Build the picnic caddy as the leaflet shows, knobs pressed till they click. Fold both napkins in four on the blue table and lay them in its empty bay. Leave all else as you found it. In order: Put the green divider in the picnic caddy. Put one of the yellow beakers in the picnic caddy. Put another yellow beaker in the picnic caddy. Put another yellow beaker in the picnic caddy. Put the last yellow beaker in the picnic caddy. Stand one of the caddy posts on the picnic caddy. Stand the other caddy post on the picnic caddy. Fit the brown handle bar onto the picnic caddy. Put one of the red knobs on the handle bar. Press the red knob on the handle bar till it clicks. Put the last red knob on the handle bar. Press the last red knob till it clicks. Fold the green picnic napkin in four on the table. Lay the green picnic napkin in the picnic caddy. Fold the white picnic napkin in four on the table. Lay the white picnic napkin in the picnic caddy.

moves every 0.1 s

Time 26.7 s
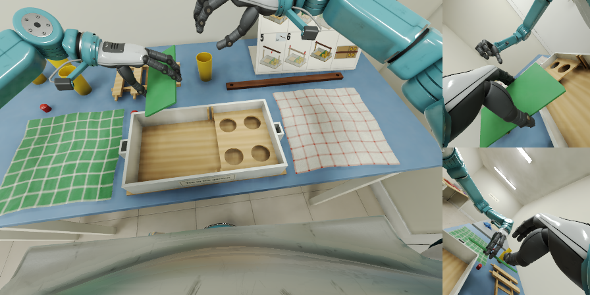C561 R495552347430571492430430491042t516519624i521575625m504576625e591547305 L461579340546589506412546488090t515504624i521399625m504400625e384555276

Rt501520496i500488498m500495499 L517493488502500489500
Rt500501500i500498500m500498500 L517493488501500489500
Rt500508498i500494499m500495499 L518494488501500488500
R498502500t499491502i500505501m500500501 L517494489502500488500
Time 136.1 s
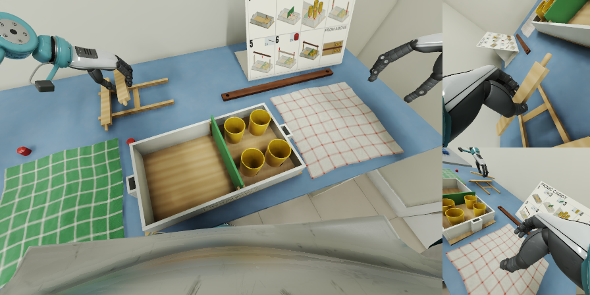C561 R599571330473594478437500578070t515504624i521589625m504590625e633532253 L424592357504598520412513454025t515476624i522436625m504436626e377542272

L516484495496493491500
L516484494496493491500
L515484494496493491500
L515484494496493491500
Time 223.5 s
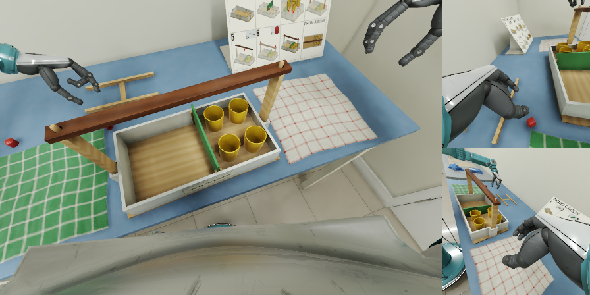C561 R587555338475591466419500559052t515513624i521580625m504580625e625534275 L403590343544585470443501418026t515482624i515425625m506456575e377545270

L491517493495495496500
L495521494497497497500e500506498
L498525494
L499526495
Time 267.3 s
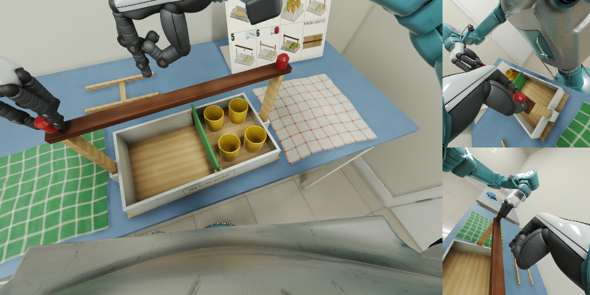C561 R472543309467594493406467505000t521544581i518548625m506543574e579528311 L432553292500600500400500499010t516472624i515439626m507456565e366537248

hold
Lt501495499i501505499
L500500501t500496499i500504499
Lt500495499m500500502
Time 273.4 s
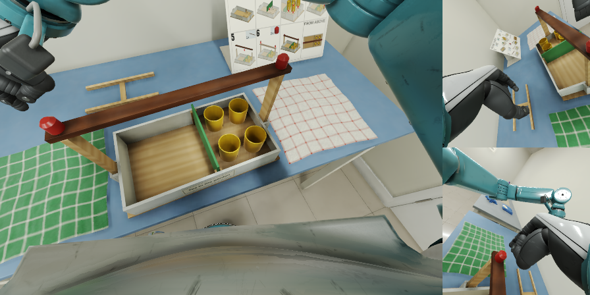C561 R432543293467594493406467505000t521544581i518548625m506543574e541515310 L401549328500600500424500435028t515483625i516424625m506457574e369537256

R500506501e500496499
R500506500e503494499
R501506500e502494499
R501506500
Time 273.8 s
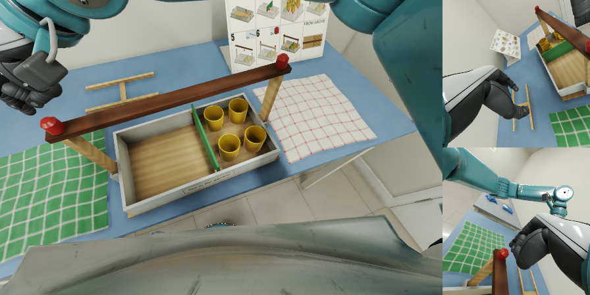C561 R432546293467594493406467505000t521544581i518548625m506543574e542513309 L401549328500600500424500435028t515483625i516424625m506457574e369537256

R500505500
R500505500
R500506500
R500506500
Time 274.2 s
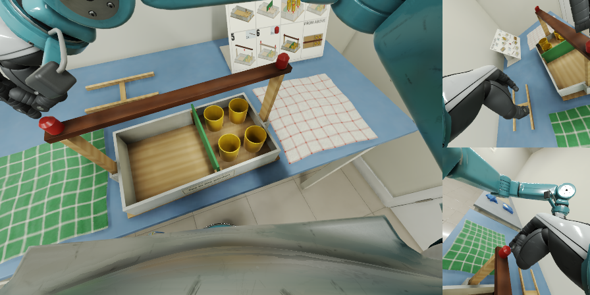C561 R432548293467594493406467505000t521544581i518548625m506543574e542514310 L401548328500600500424500435028t515483625i516424625m506457574e369537256

R500506500
R500504500
R500502500
R500502500
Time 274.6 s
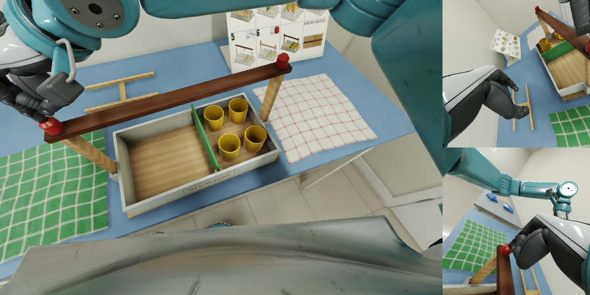C561 R432550293466594493406467505000t521544581i518548625m506543574e542515310 L401548328500600500424500435028t515483625i516424625m506457574e369537256

hold
R500503500
R499504500
R499505500i499500500
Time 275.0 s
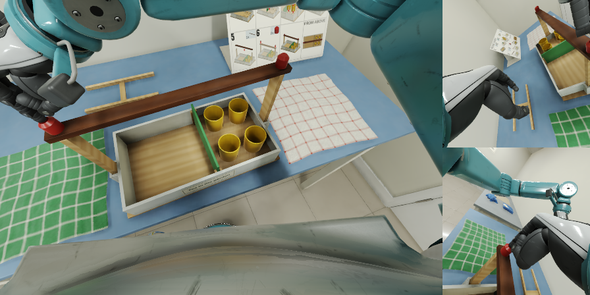C561 R432550293466594493406466505000t521544581i517548625m506543574e542515310 L401548328500600500424500435028t515483625i516424625m506457574e368537256

R500506500
hold
R500507501i500498499
R499508501
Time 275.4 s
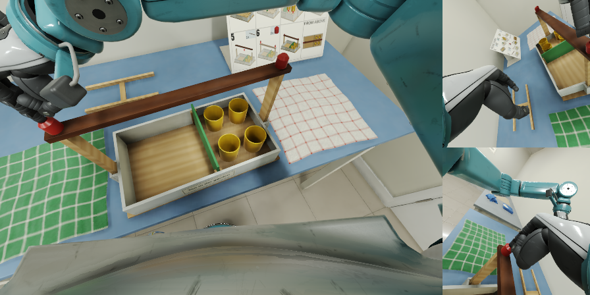C561 R432550293466594493406466505000t521544581i517550625m506543574e542515310 L401548328500600500424500435028t515483625i516424625m506457574e368537256

hold
R500509500i500499500
Ri499500500
R500510501i500499500
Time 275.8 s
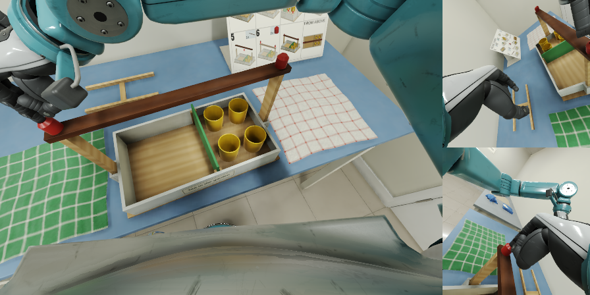C561 R431550293465593493406466505000t521544581i517551625m506543574e542516310 L401548328500600500424500435028t515483625i516424625m506457574e368537256

R500511501i500496499
R500512501
Ri501494498
R499513501i501493498
R499514501
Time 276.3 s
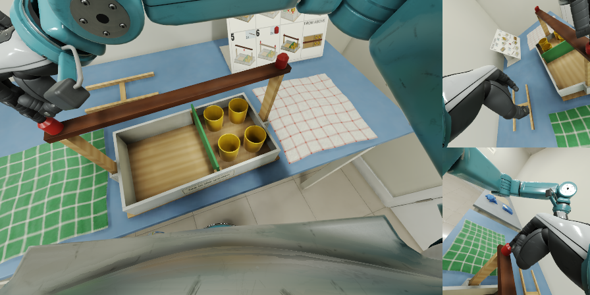C561 R431550293465593493407465505000t521544581i517550625m506543574e542516310 L401548328500600500424500435028t515483625i516424625m506457574e368537256

R500515501i501493497
R500516500
hold
R500517500i501495498
R500518500
R501519500
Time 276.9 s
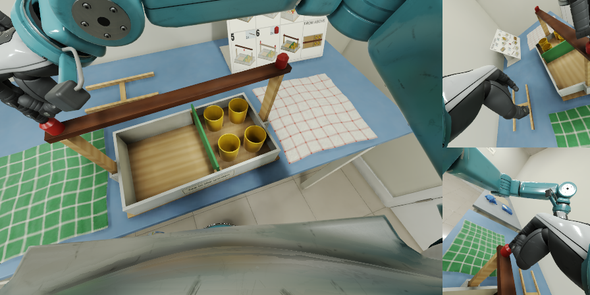C561 R431551293464593493407464505000t521543581i518546624m506543574e542516310 L401548328500600500424500435028t515483625i516424625m506457574e368537256

hold
hold
R500515501
R501511501i500496499
R501508500
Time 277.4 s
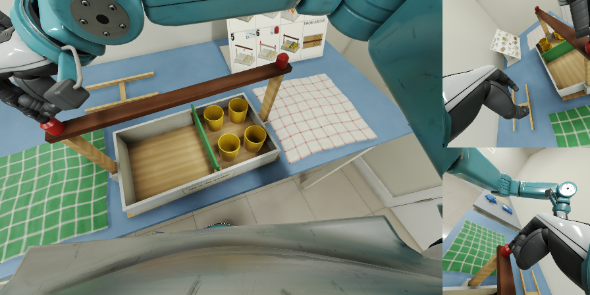C561 R431550293465593493406465506000t521543581i518545624m506543574e542516310 L401548328500600500424500435028t515483625i516424625m506457574e368537256

R501504500
R501501500i500499500
R500496501
R500485501i499501500e500489497
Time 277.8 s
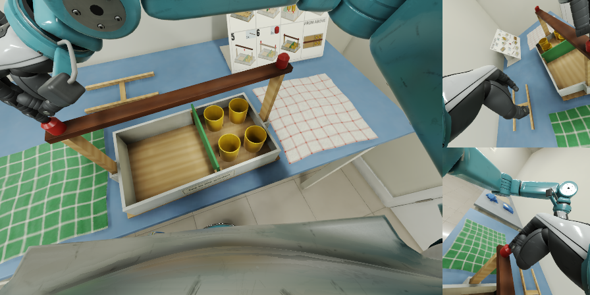C561 R432550293467594492406467506000t521544581i518545624m506543574e542515310 L401548328500600500424500435028t515483625i516424625m506457574e369537256

R500475500i500501500e500480495
R500472499e500475492
R500473500i499504501e500477492
R500483501e502486495
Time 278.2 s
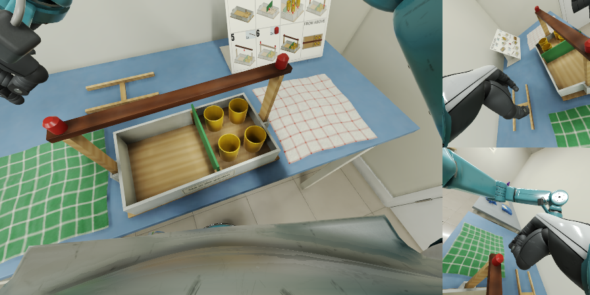C561 R432539293467594493406467505000t521543581i518544623m506543574e542506307 L401549328500600500424500435028t515483625i516424625m506457574e369537256

R500494500
Ri500502501
hold
hold
